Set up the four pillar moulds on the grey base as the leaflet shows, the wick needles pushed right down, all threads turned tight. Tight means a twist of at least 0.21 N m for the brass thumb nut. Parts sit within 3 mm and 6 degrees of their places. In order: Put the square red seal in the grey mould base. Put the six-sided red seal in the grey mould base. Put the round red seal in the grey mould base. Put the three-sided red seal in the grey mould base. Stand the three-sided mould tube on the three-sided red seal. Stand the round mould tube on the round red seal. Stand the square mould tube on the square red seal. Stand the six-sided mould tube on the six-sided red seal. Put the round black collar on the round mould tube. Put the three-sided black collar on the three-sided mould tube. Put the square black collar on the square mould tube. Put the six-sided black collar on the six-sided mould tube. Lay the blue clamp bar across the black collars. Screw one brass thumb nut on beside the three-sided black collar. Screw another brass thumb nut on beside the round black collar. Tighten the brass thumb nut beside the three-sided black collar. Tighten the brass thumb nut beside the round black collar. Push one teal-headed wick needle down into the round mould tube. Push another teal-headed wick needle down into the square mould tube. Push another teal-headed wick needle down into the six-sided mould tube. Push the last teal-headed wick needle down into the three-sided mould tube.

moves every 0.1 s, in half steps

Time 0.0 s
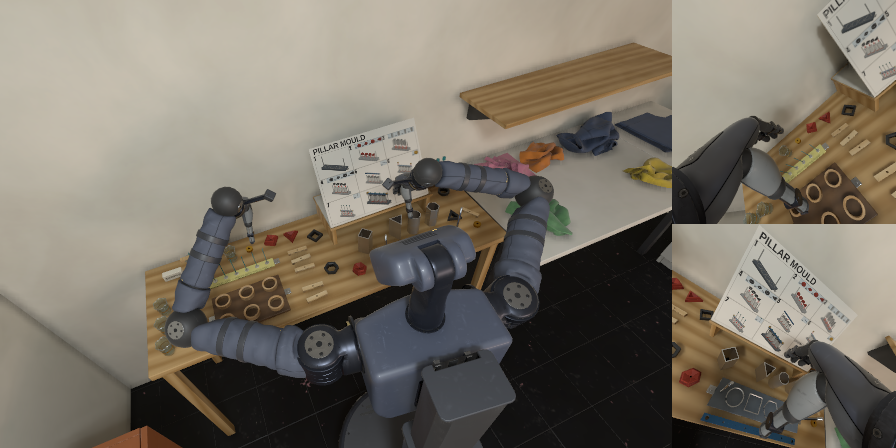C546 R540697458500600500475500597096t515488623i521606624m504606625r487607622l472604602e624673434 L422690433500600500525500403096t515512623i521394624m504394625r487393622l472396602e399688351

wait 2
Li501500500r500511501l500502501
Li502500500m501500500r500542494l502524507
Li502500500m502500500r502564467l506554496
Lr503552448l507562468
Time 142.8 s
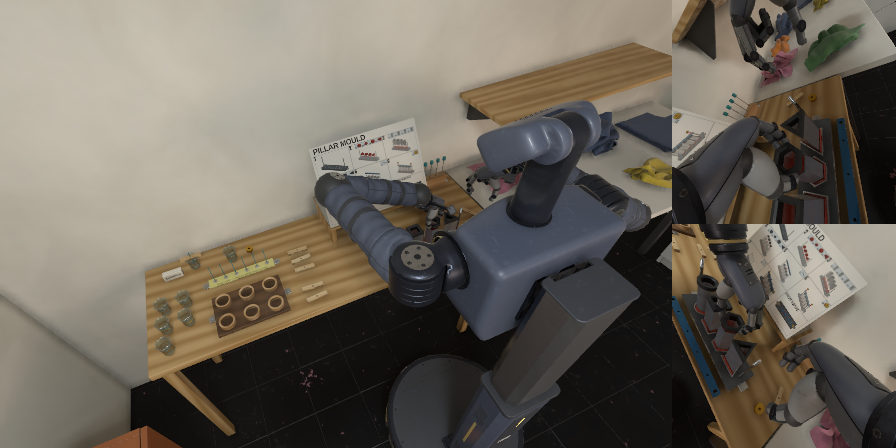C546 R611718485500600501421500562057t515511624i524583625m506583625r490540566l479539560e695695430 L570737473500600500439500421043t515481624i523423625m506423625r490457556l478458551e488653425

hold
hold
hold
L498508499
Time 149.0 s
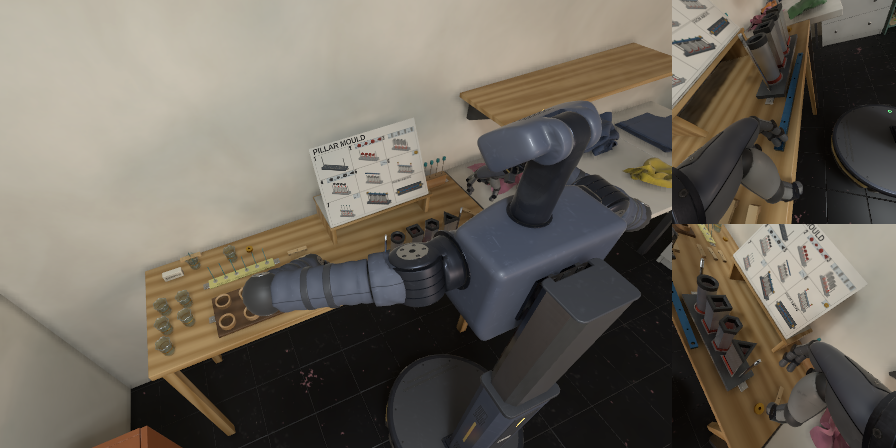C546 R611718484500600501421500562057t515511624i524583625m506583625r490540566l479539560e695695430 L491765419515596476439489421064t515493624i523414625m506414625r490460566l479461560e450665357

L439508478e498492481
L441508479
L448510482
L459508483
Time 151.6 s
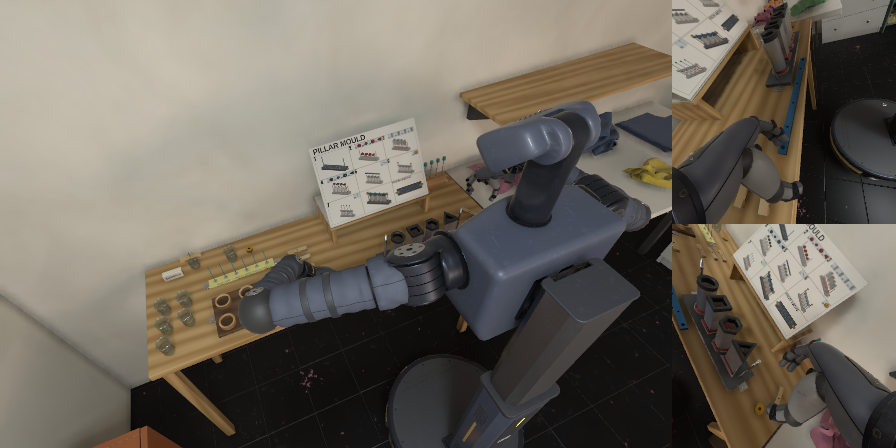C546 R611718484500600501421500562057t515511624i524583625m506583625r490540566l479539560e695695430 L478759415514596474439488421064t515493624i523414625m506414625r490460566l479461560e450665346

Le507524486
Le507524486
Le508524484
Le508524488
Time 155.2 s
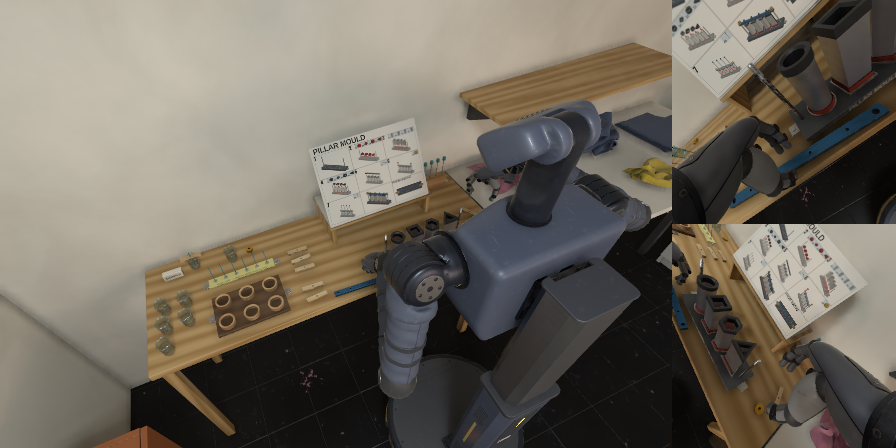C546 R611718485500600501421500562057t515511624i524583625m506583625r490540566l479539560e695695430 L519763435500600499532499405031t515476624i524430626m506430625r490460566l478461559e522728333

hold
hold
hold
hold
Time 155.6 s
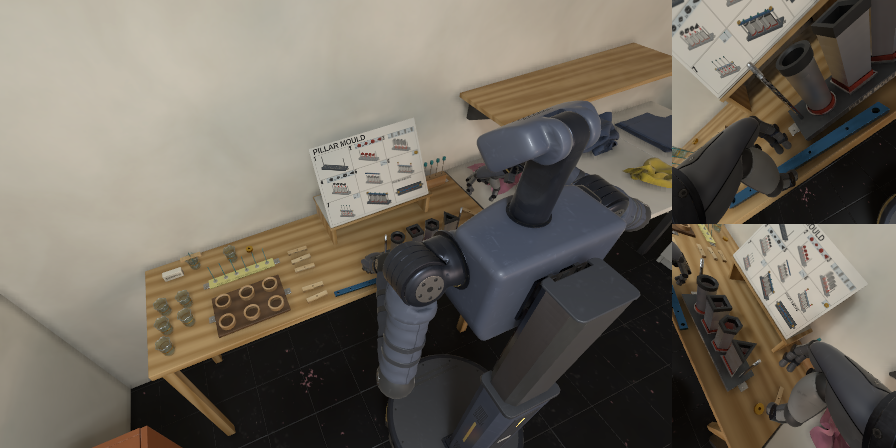C546 R611718485500600501421500562057t515511624i524583625m506583625r490540566l479539560e695695430 L519763435500600499532499405032t515476624i524430626m506430625r490460566l478461559e521728333

hold
L498512499500498500500
L499524502
L500526500
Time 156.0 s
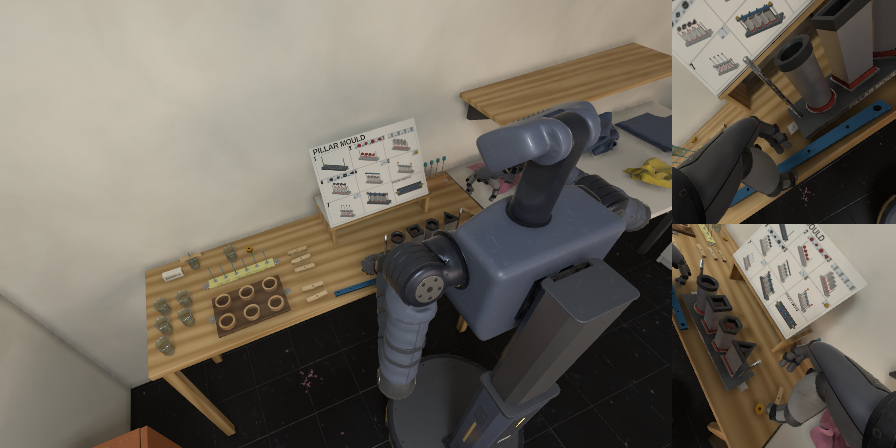C546 R611718485500600501421500562057t515511624i524583625m506583625r490540566l479539560e695695430 L518765435500600499532499405032t515476624i524430626m506430625r490460566l478461559e522728333

L500522500
L500514500
L500506500
L501504498
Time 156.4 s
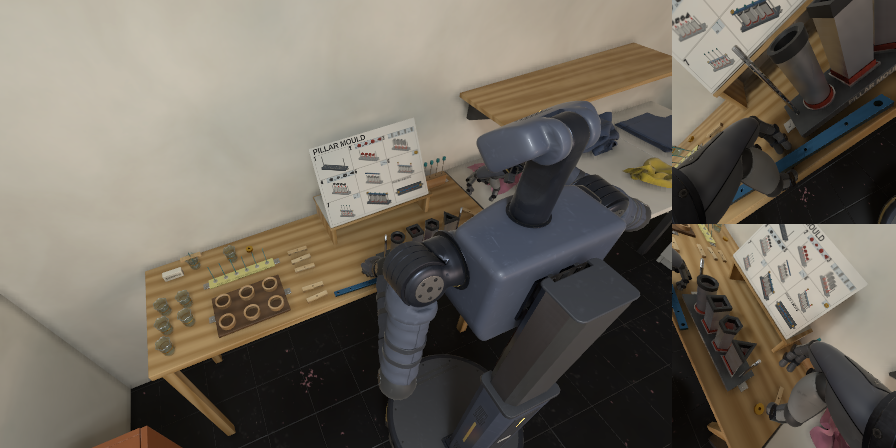C546 R611718484500600501421500562057t515511624i524583625m506583625r490540566l479539560e695695430 L518768435500600500532500405031t515476624i524430625m506430625r490460566l478461559e522728333

hold
hold
R500468500 Lt500492500i500509500m500508500
R500438500 L501504498500502500500t500488500i500512500m500511500
R499430502498498499500 Lm500511500
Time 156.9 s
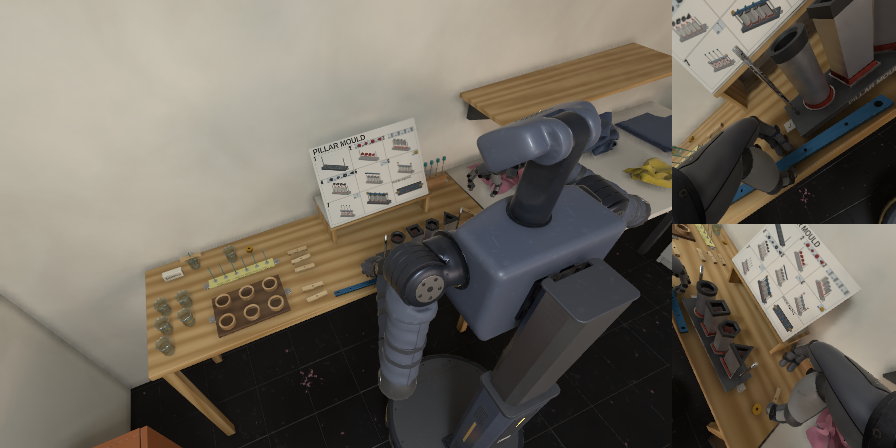C546 R611711484500600501421500562057t515511624i524583625m506583625r490540566l479539560e695693433 L518768436500600500532500405020t515471624i524436626m506436625r490460566l478461559e522728332

R499442502 L500506496497500501500t501493498i499504498m500502499r500500499l501500499
R499464502 Lt502483495i498507497m500506497r500500497l501500497
R499486502 Lt502477491i498511496m499509495
Lt502478492r500500497
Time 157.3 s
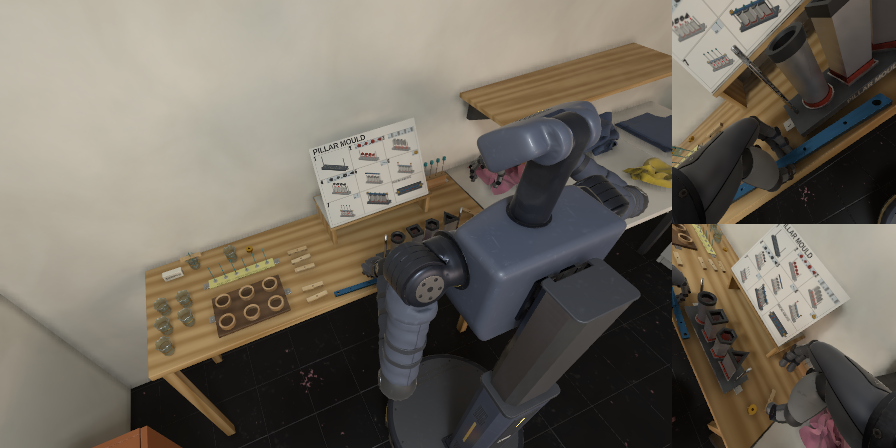C546 R611703484500600500421500561057t515511624i524583625m506583625r490540566l479539560e694690438 L519768435500600499532499405013t515467624i523439625m506439625r490460563l479461557e522728332

Lm499509496r500500497l500500498
R500500500 Ll500500498
L500500500r500500497l500499498
L503474499r500500497l501499498
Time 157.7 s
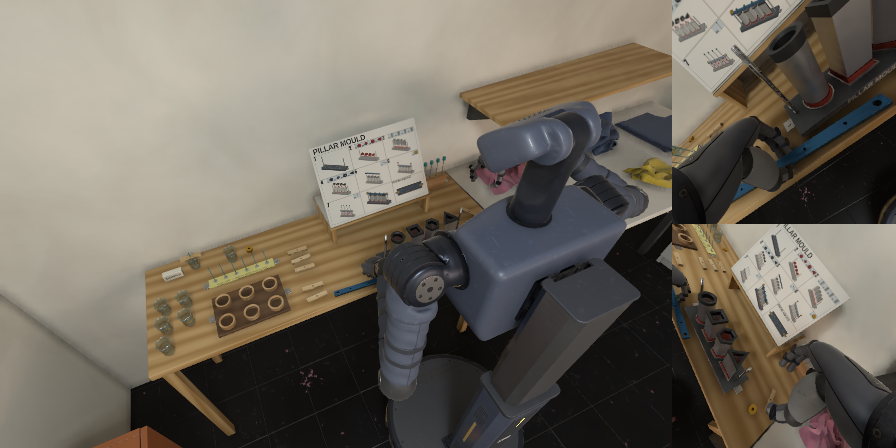C546 R611703484500600500421500561057t515511624i524583625m506583625r490540566l479539560e694690438 L518768435500600499532499405013t515467624i524440625m506439624r490460560l479460555e522728332

L508444497
L531418489i498511496m500510496r500499498l500499498e487500507
L558410478500498500500e496500507
L584422469e505502507
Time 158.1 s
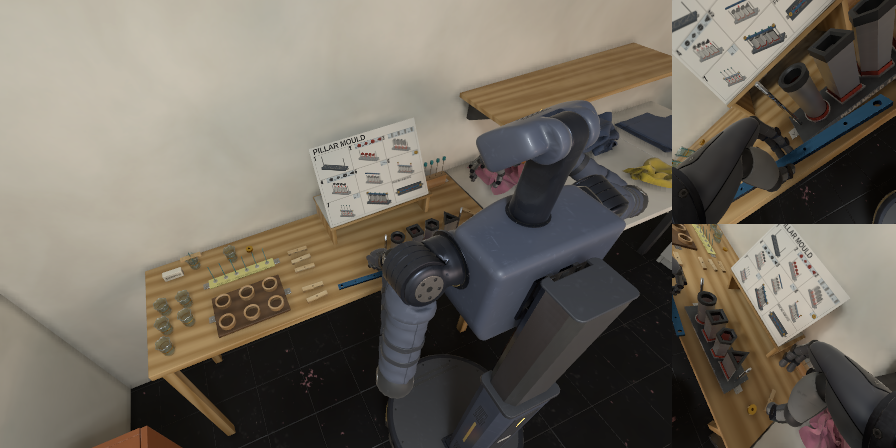C546 R611703485500600500421501561057t515511624i524583625m506583625r490540566l479539560e694690438 L525753433500600499533500405013t515467624i523439625m506439625r490459558l479459552e522728334

R500500500 L602438469500496500500r499499499l500499498e508506515
L606442487e502512553
L602440512498496499500e527518586
L583444552498496499500r500499499e559516612
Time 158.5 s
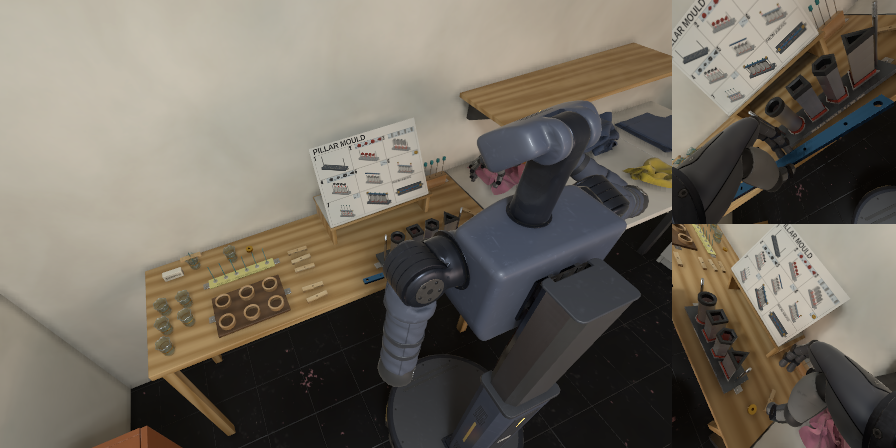C546 R611703484500600500421500561057t515511624i524583625m506583625r490540566l479539560e694690438 L547740430499600500535500406013t515467624i523439625m507439625r490458557l478458551e525730344

L564448585e566506629
L547452605501498498500e524492650
L532456613501498498500e477476662
L520460614e457458658
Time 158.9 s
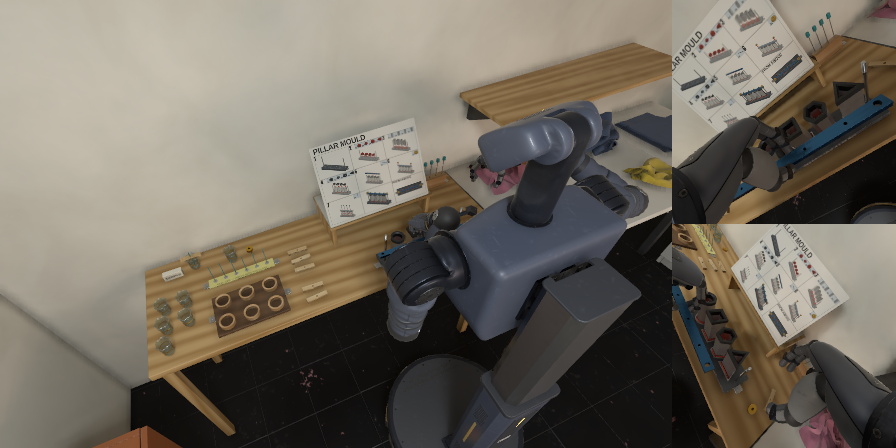C546 R611703485500600500421500561057t515511624i524583625m506583625r490540566l479539560e694690438 L558730451500600500537500407013t515467624i523439625m507439625r490458556l478458551e530729375

L517466606500498500500e455446639
L513484579e463454593
L509504548e471470548
L503510520501500498500e476486519
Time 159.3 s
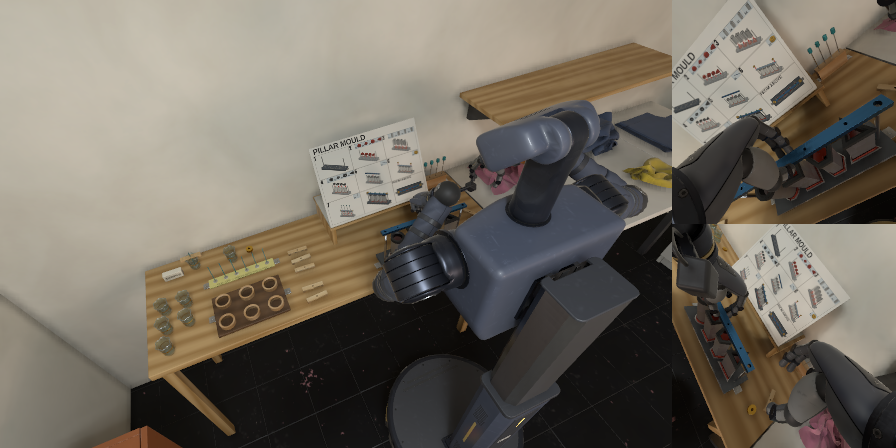C546 R611703485500600500421500561057t515511624i524583625m506583625r490540566l479539560e694690438 L561726468499600499538499408013t515467624i523439625m507439625r490458556l478458551e522720396

L499504506e482492509
Le485494508
hold
Le491496504
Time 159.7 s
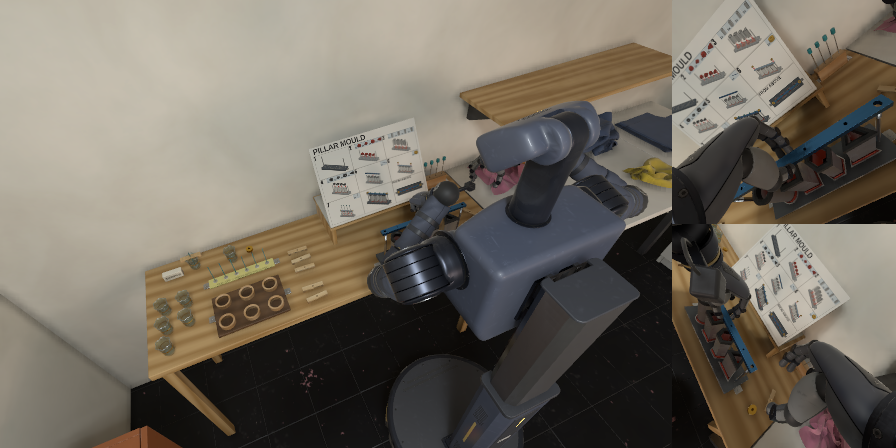C546 R611703485500600500421500561057t515511624i524583625m506583625r490540566l479539560e694690438 L561727469500600500538500408013t515467624i523439625m507439625r490458556l478458551e519718398

hold
hold
hold
L502504501502498501500
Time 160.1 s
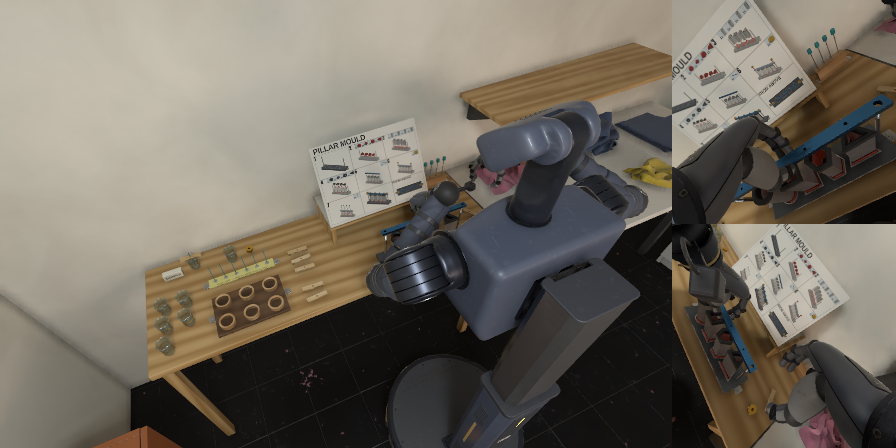C546 R611703485500600500421500561057t515511624i524583625m506583625r490540566l479539560e694690438 L561727469500600500538500408013t515467624i523439625m507439625r490458556l478458551e519718399

L504510500
L504510500502498501500
L501510498
L499510497
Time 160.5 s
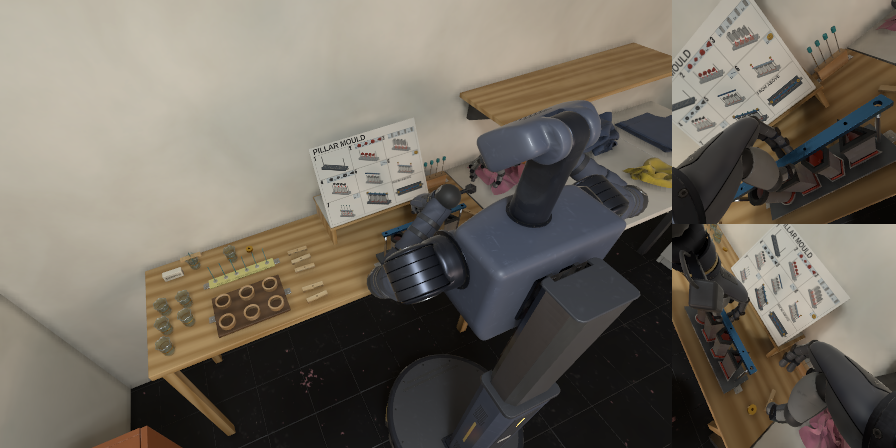C546 R611703485500600500421500561057t515511624i524583625m506583625r490540566l479539560e694690438 L562730469499600501539501408013t515467624i523439625m507439625r490458556l478458551e519718398

L498510499
hold
hold
hold
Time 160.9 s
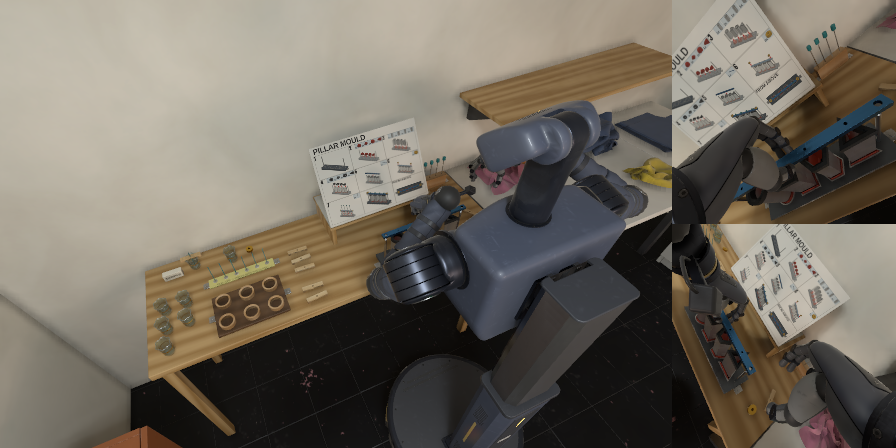C546 R611703485500600500421500561057t515511624i524583625m506583625r490540566l479539560e694690438 L562731469499600501539501408013t515467624i523439625m507439625r490458556l478458551e519719397

L500506500
L500514500
L498520499
L498518499
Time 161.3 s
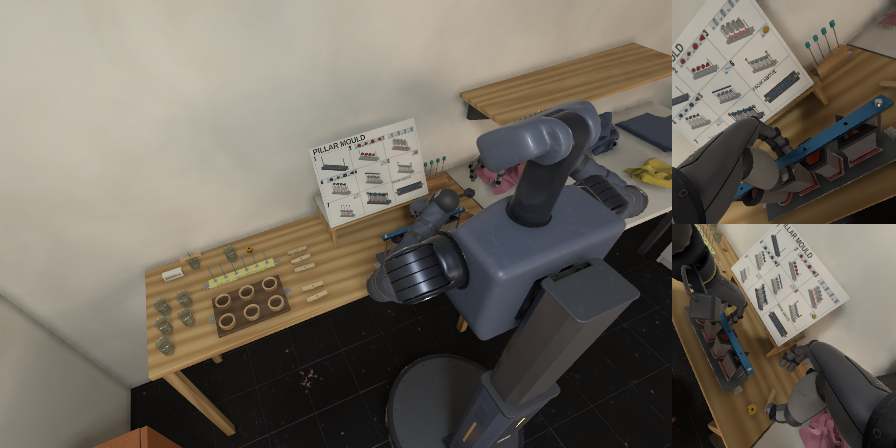C546 R611703485500600500421500561057t515511624i524583625m506583625r490540566l479539560e694690438 L561734469499600501539501408013t515467624i523439625m507439625r490458556l478458551e518720396

L501514498
L501508498
L500504500
L499504502
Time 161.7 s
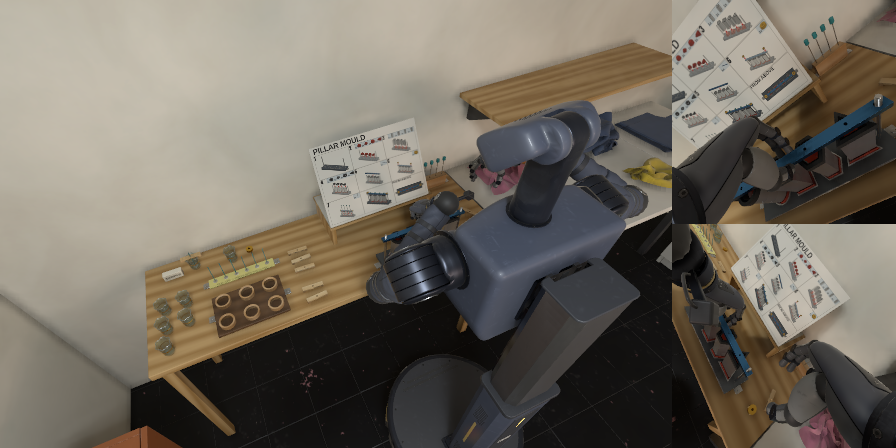C546 R611703485500600500421500561057t515511624i524583625m506583625r490540566l479539560e694690438 L561736469499600501539501408013t515467624i523439625m507439625r490458556l478458551e518720394

L500504500
L499504497
L498504499499500502500
L500506500
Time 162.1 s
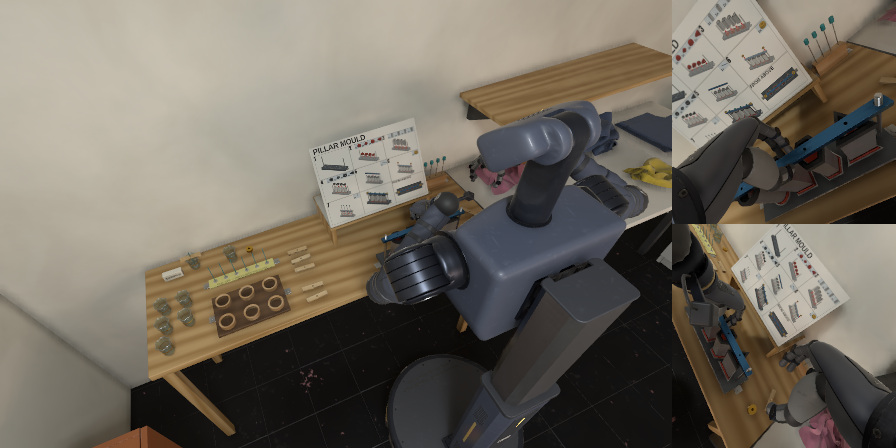C546 R611703485500600500421500561057t515511624i524583625m506583625r490540566l479539560e694690438 L561736469499600501539501408013t515467624i523440625m507439625r490458556l478458551e518720394

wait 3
Lt501490497i499505499m499505498
Lt500499500i500500501m500501500
Lt500501500i500498500m500499500
Lt500502500i500497500m500497500
Lt500503500i500496499m500496500
L495500497t500508500i500492500m500491501r500501502l500501501
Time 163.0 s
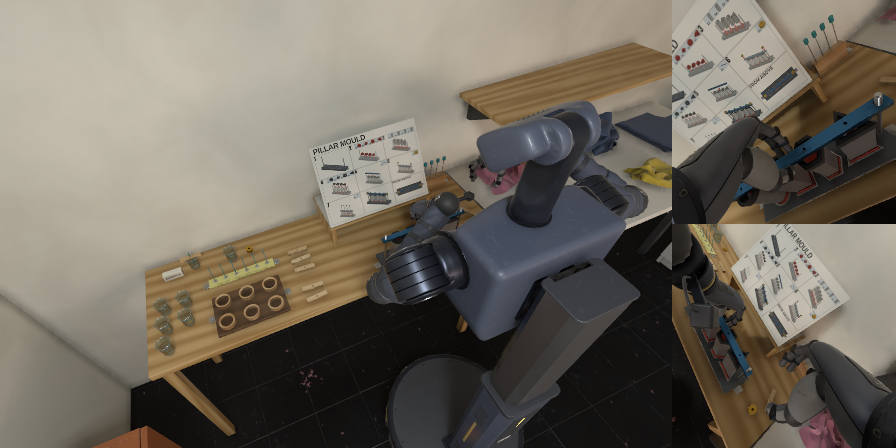C546 R611703485500600500421500561057t515511624i524583625m506583625r490540566l479539560e694690438 L561737469498600501539501408018t514470624i523436625m506438624r490458556l478458551e518720394

L473476486500506500500t501510500i500491500m500487501r500503503l501503503
L448450475500512500500t501507500m500487501r500501506l500501504
L418446462501516498500m500495500r500501504l500501503e423492476
L399454452499520497500m500501500r500500503l500501506e403490457
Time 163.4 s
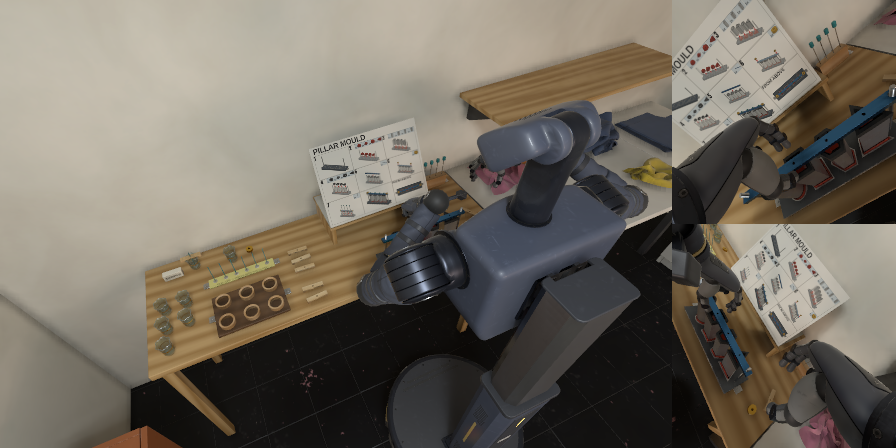C546 R611703485500600500421500561057t515511624i524583625m506583625r490540566l479539560e694690438 L551729465499600501532502405038t515479624i523428625m506424625r490460561l478460554e508720391

L391462446498522499500r500500502e399486443
L391466446498522499500r500500502e400478432
L390472447500522500500r500500502
L390478447500522500500r500500502
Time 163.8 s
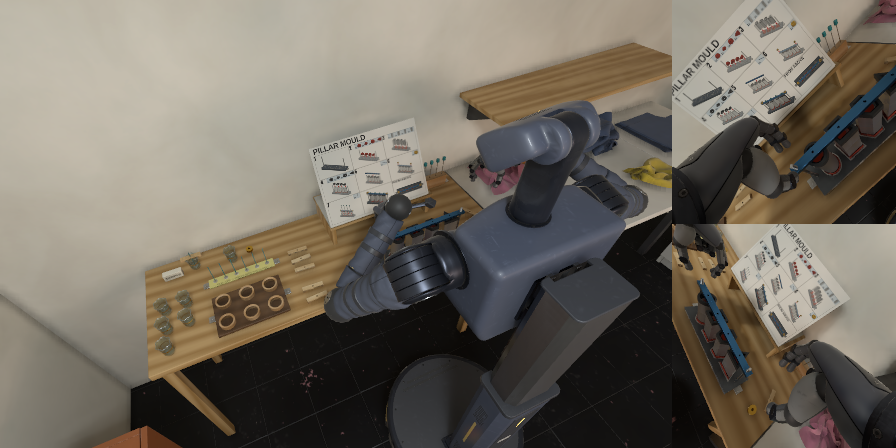C546 R611703485500600500421500561057t515511624i524583625m506583625r490540566l479539560e694690438 L527721453500600501516501401037t515479624i523427625m506427625r490460564l478461559e486715376

L399484452497522501500r500500502
L414488458497518501500
L449494476500510500500
hold
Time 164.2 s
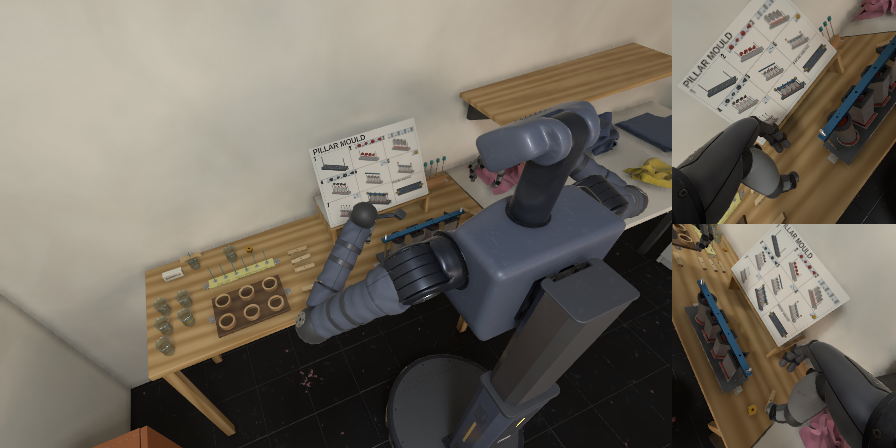C546 R611703484500600500421500561057t515511624i524583625m506583625r490540566l479539560e694690438 L509718444500600501503501400037t515479624i523427625m506427625r490460566l478461559e472707359

hold
hold
L500500500
hold
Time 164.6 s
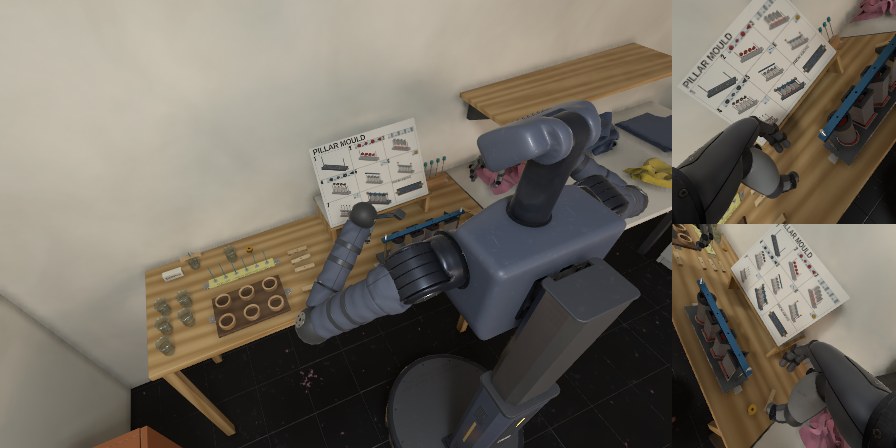C546 R611703485500600500421500561057t515511624i524583625m506583625r490540566l479539560e694690438 L510719445499600501503501400037t515479624i523427625m506427625r490460566l478461559e472707359

L497500496
hold
L500502500
hold
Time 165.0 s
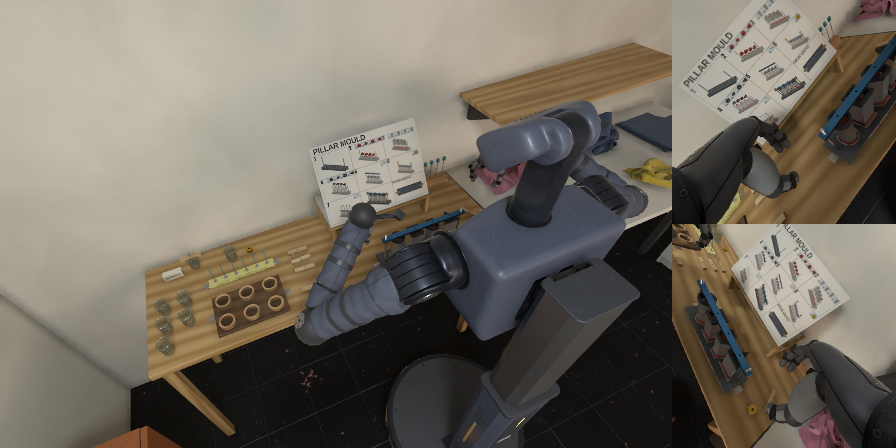C546 R611703485500600500421500561057t515511624i524583625m506583625r490540566l479539560e694690438 L509719444499600501503501400037t515479624i523427625m506427625r490460566l478461559e472707359

hold
hold
Le513512500
Le539536502
